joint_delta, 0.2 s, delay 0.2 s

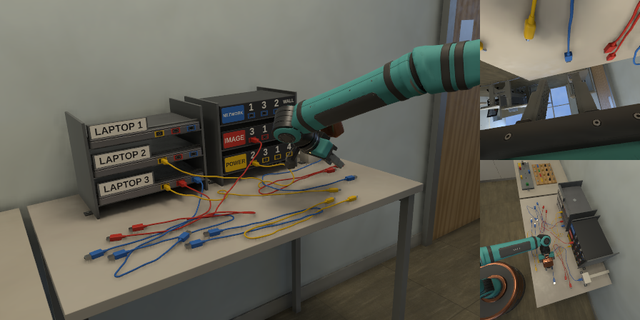R joints -24 4 109 -48 86 118, 649 77 84, 12 -76 -64, 99 14 1, 34. Camera -329 789 471, 88 -37 -30, -40 -92 -5

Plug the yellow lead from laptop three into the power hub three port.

R463534486561575598500
